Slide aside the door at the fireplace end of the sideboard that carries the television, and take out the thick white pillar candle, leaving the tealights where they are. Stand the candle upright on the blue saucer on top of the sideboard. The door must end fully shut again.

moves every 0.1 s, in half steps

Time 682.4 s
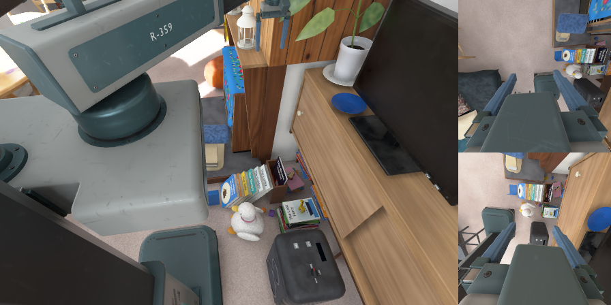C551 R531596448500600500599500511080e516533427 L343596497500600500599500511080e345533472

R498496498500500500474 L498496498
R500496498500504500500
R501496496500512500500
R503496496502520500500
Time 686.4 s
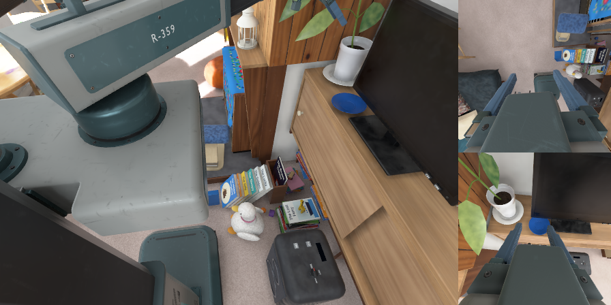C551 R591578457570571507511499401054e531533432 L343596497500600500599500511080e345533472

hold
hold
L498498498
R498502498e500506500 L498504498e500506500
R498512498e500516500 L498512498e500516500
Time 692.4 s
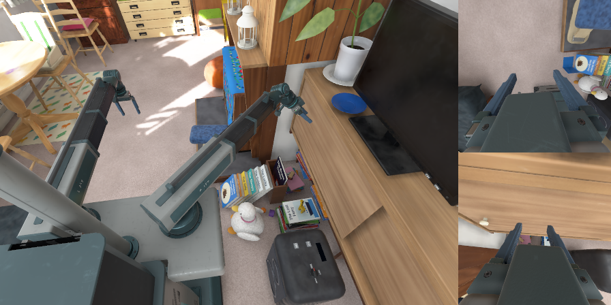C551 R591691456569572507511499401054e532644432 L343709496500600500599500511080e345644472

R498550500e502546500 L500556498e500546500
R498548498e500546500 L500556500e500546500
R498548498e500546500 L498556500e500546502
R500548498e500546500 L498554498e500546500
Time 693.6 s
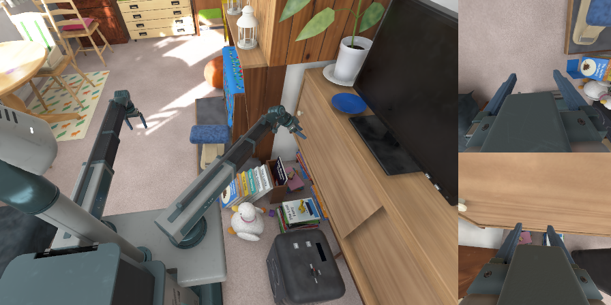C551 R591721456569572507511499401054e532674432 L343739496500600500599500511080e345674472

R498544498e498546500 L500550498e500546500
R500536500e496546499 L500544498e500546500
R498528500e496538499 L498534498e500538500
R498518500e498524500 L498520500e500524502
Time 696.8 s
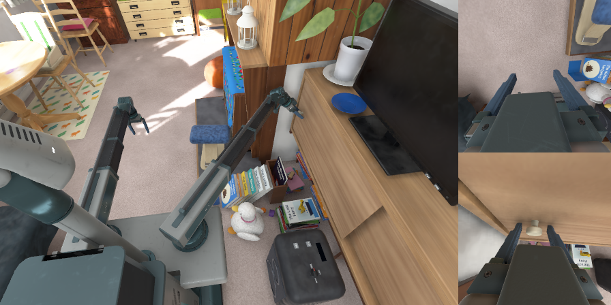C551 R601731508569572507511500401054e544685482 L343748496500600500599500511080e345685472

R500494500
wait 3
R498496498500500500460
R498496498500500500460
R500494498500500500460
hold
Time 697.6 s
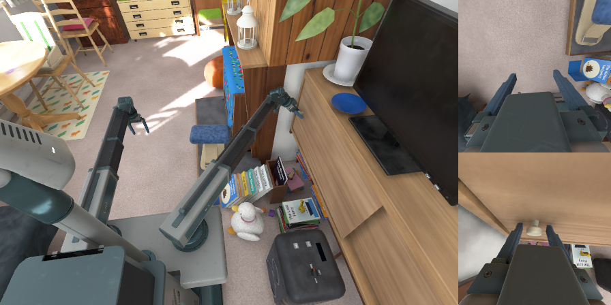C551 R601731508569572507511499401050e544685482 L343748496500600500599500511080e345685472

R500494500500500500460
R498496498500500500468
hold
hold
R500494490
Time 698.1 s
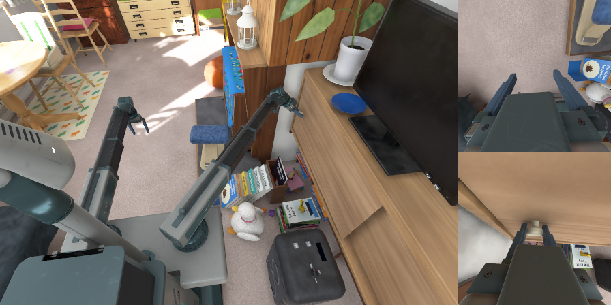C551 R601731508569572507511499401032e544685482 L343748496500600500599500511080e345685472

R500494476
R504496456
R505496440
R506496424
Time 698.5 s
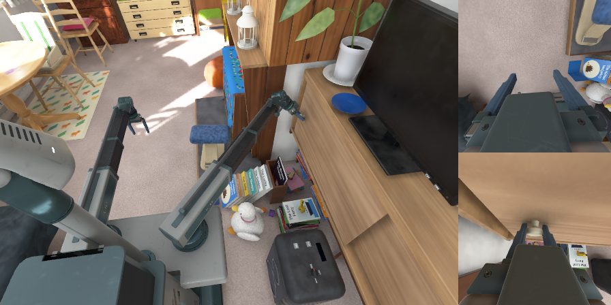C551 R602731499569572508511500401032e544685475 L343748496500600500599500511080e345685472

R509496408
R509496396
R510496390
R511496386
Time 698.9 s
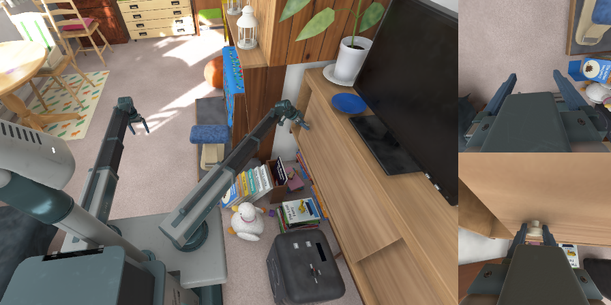C551 R604731478569572508512500401032e545685455 L343748496500600500599500511080e345685472

R511496386
R511494386
R511496386
R511496386
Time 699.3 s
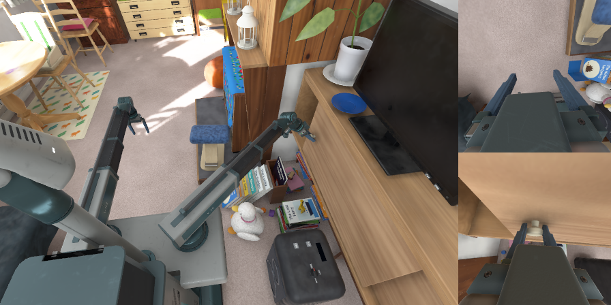C551 R607731455569572508512500401032e546685434 L343748496500600500599500511080e345685472

R511496384500502500500
R511496386
R511496386
R511496386
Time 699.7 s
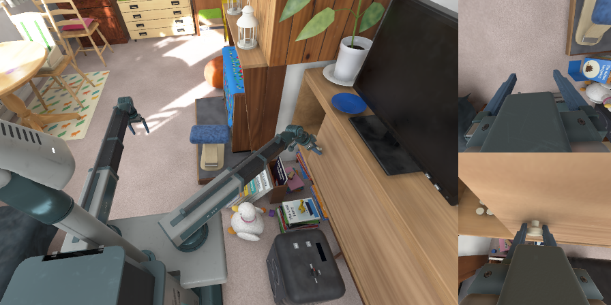C551 R610731431569572509512500401032e547685412 L343748496500600500599500511080e345685472

R511496386
R511496386
R513496386
R513496386
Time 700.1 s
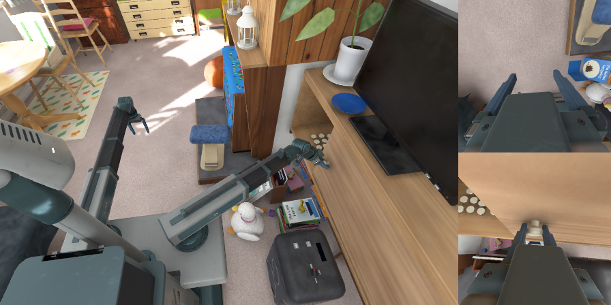C551 R612731408569572509512500401032e548685391 L343748496500600500599500511080e345685472

R513496386
R512496388
R512496392
R510496400
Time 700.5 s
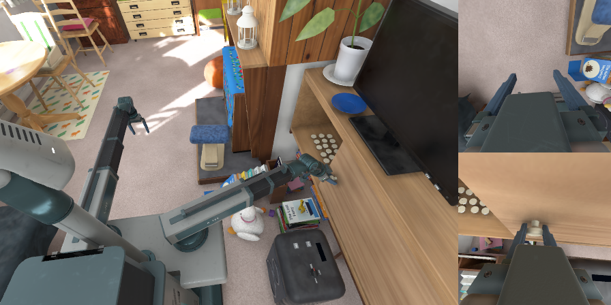C551 R615731385569572509512500401032e549685372 L343748496500600500599500511080e345685472

R509496408
R509496418
R507496426
R506496434
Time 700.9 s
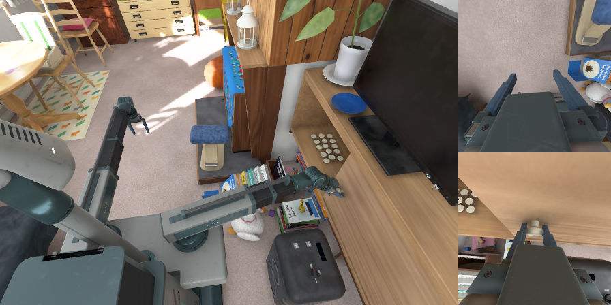C551 R617731371569572509512500401032e550685357 L343748496500600500599500511080e345685472

R507496442
R505496452
R505496462
R503496474
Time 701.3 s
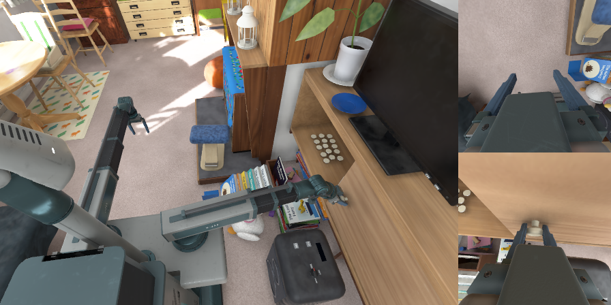C551 R618731361569572509512500401032e550685349 L343748496500600500599500511080e345685472

hold
R501496494
R500496498
hold
hold
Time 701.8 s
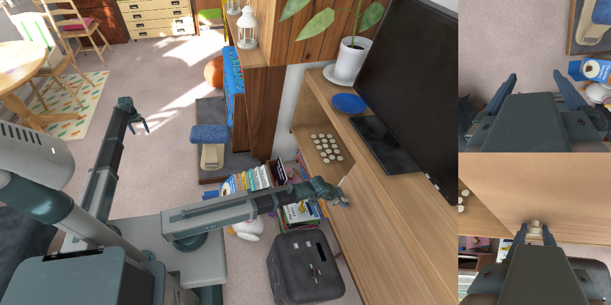C551 R618731359569572508512500401032e550685348 L343748496500600500599500511080e345685472

R501496486
R503496470
R505496452
R505496448
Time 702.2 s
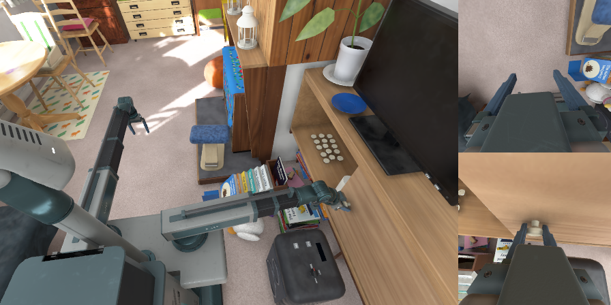C551 R619731353569572509512500401032e551685344 L343748496500600500599500511080e345685472

R505496448
R504496454
R503496460
R504496468
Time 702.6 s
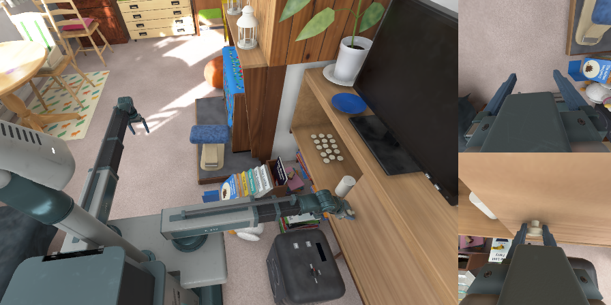C551 R620731344569572509512500401032e552685336 L343748496500600500599500511080e345685472

R501496482
hold
R500496498
hold
R500496498500502498522
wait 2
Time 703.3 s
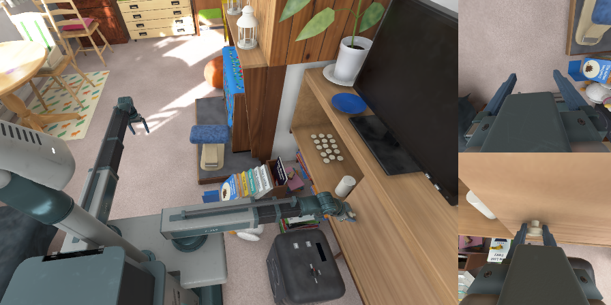C551 R620731342569572508512500401032e552685334 L343748496500600500599500511080e345685472

hold
hold
hold
R494498501
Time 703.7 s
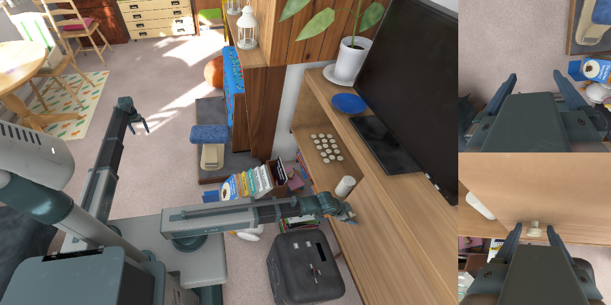C551 R620730342569572508511500401054e552685335 L343748496500600500599500511080e345685472

R475498502
R456498506
R444496528
R445496555500500500526
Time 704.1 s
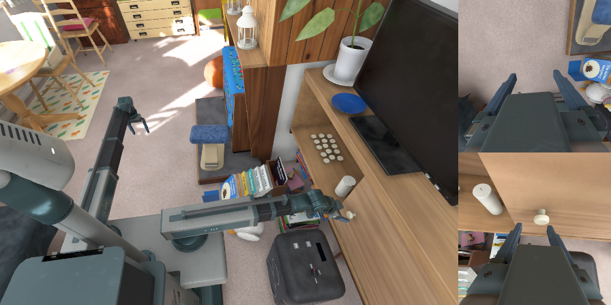C551 R611730346569572508511500401054e544685336 L343748496500600500599500511080e345685472

R462496585
R483496603500500498500
R494496613
R495496613
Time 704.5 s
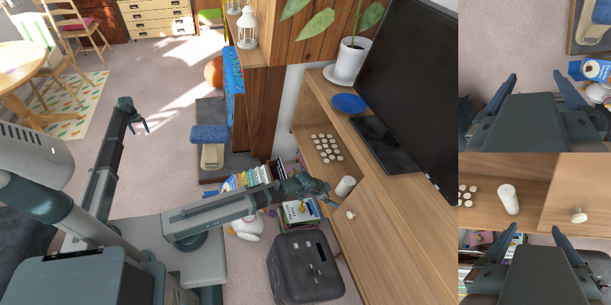C551 R607730368570571508511500401080e539685353 L343748496500600500599500511080e345685472

R498496609
R503496604
R520496589
R540496570500500498500
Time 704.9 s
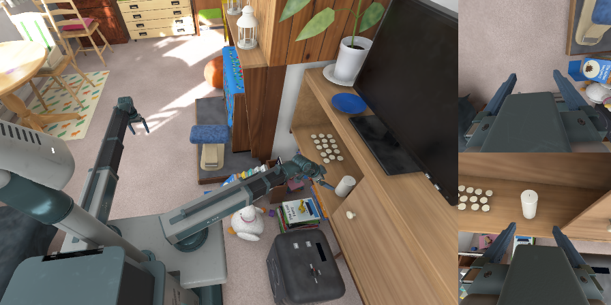C551 R610730388570571508511500401080e542685371 L343748496500600500599500511080e345685472

R555496543
R557496521
R552496505
R542496504
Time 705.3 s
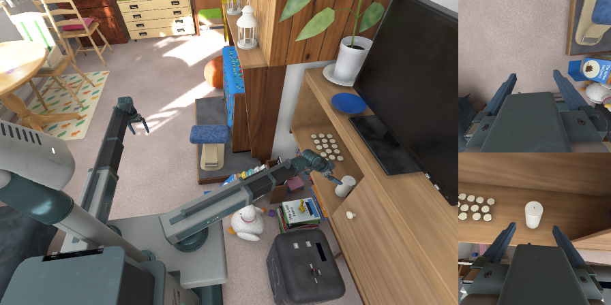C551 R621730393571570507511500401080e553685377 L343748496500600500599500511080e345685472

R524496500
hold
hold
hold
R500498500 L500498498
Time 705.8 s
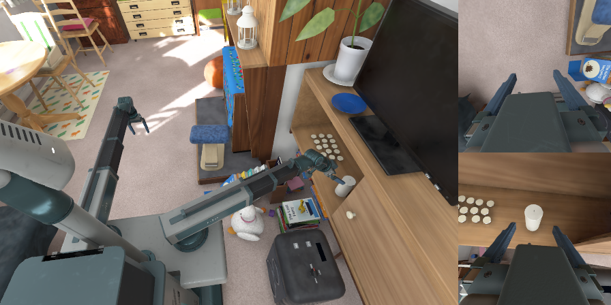C551 R623730393571570508511500401080e556685377 L343748496500600500599500511080e345685472

R500506500e500508500 L500506498e500508500
R498518498e500522498 L500518498e500522500
R498534498e500536498 L498534500e500536500
R500546498e504544499 L498546500e500544500
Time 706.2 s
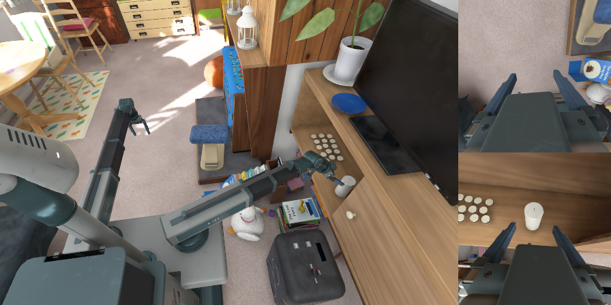C551 R623732393571570508511500401080e556689377 L343751496500600500599500511080e345689472

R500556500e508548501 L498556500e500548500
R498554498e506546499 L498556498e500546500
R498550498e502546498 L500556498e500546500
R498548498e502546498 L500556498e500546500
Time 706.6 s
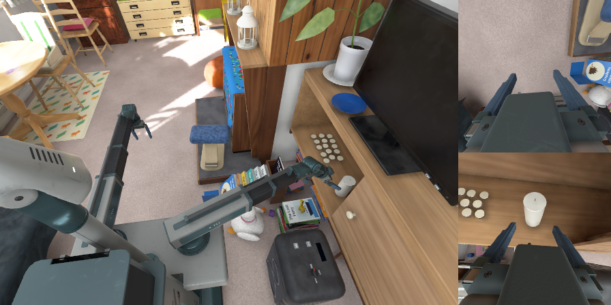C551 R623744393569572508511500401080e557699378 L343762496500600500599500511080e345699472

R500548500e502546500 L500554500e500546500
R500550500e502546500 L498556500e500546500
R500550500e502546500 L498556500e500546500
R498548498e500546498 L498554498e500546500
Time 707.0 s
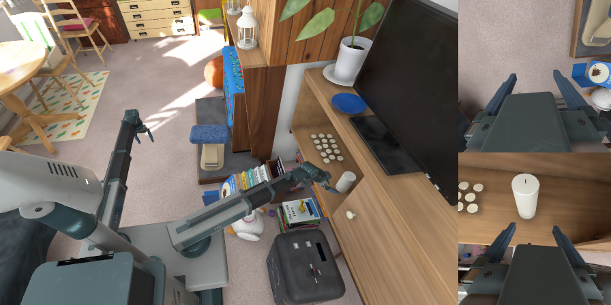C551 R623753393569572508511500401080e557709378 L343771496500600500599500511080e345709472

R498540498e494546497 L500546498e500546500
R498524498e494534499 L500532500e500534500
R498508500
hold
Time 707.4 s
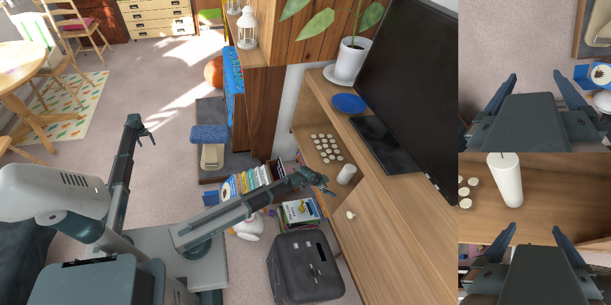C551 R623761393571570508511500401080e556716377 L343779497500600500599500511080e345716472

hold
hold
R510498510
R520498524
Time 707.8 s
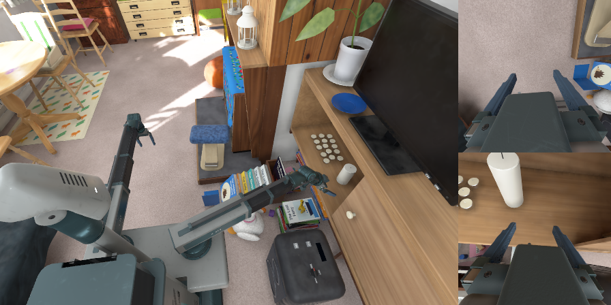C551 R624761394571570508511500401080e557716378 L343779496500600500599500511080e345716472

R532498538
R538496546
R548496558
R555496565
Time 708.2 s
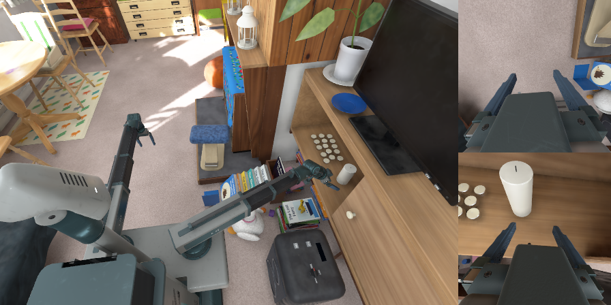C551 R632761404571570508511500401080e565716387 L343779496500600500599500511080e345716472

R560496560
R560496548
R560496529
R556496514
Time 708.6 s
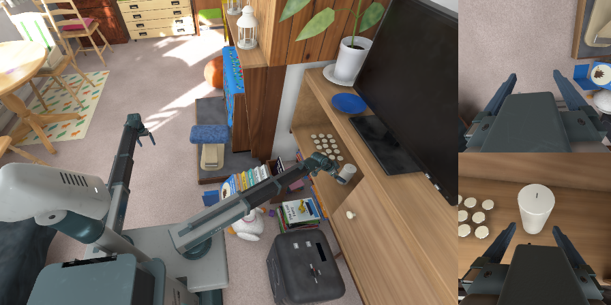C551 R643761414571570507511500401080e578716398 L343779497500600500599500511080e345716472

R552496505
R544496502
R535496500
R524494500
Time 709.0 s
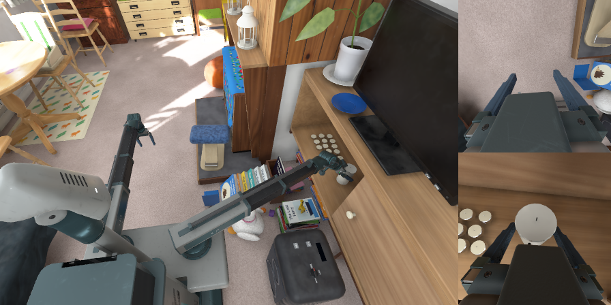C551 R654761416570571508511500401080e588716399 L343779497500600500599500511080e345716472

R514494501
hold
R500496498500500500460
R498496498500500500460
R498496498500500500460
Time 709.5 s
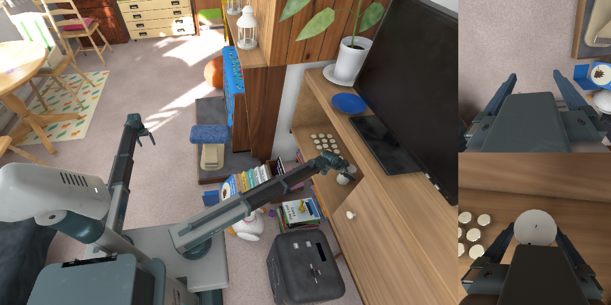C551 R656761416571570508511500401080e589716399 L343779497500600500599500511080e345716472

hold
hold
R498496500500500500460
R498496500500500500490
R498496500502500500490
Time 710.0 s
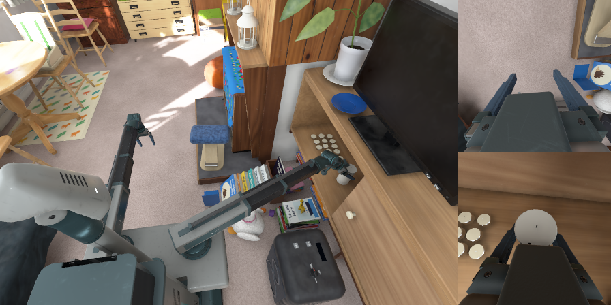C551 R656761416571570507511499401064e589716399 L343779497500600500599500511080e345716472

R498496500502500500490
hold
R500496500500500500500
hold
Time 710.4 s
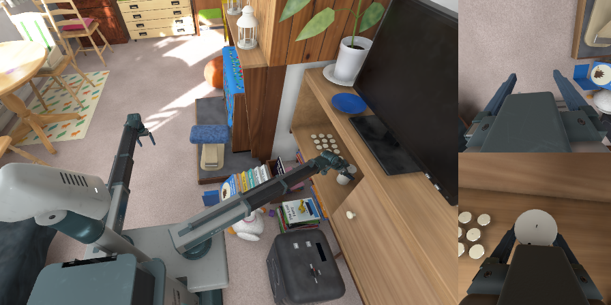C551 R656761416571571507511499401064e589716399 L343779497500600500599500511080e345716472

hold
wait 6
R500492500 L498492498
R500480500e500484498 L498480498e500484498
R498462498e500468498 L498464498e500468500
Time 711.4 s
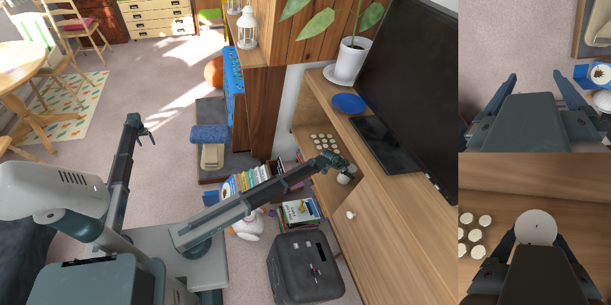C551 R656759416570571508511500401064e590715400 L343777496500600500599500511080e345715472

R499446496e494458497 L500448500e500458500
R498434498e491454496 L500438500e500454500
R498434500e492454499 L500438500e500454500
R496438499e494454499 L498438498e500454498
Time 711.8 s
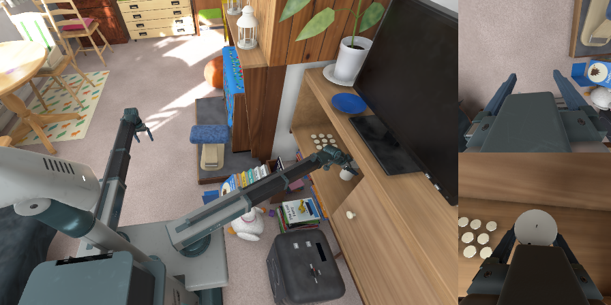C551 R656748416572569508511500401064e589705399 L343767497500600500599500511080e345705472

R498442498e498454498 L498438498e500454500
R498450498e504454499 L498446498e500454500
R498466498e506466499 L498462500e500466500
hold
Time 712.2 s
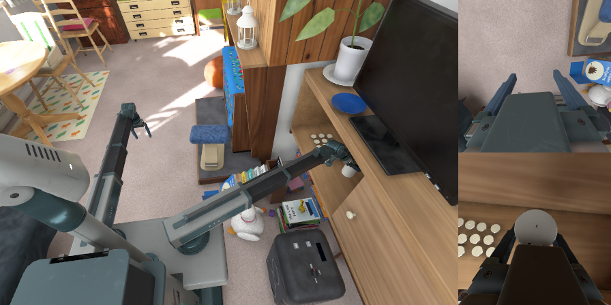C551 R656740416571570508511500401064e589696399 L343758496500600500599500511080e345696472

hold
hold
L500498498
R498494500
R488494498
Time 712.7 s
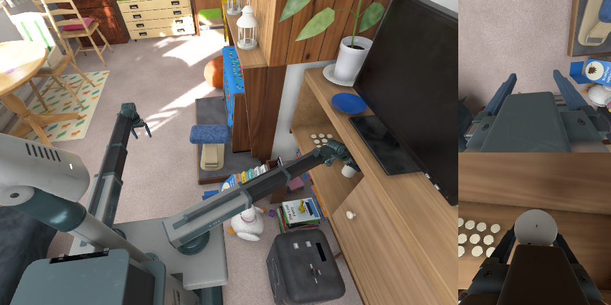C551 R656740416571570508511500401064e589696399 L343759496500600500599500511080e345696472

R466494496
R443494491
R425494490
R410494490
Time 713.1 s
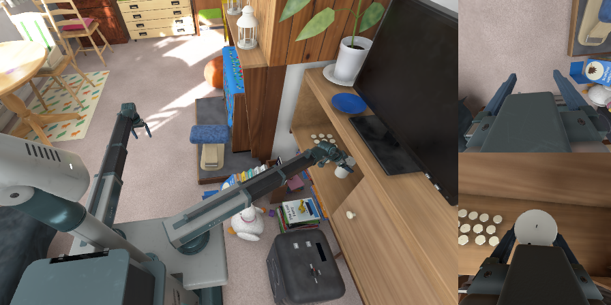C551 R644740414571570508511500401064e579696398 L343759496500600500599500511080e345696472

R399496487
R395496487
R395496487
R403496488
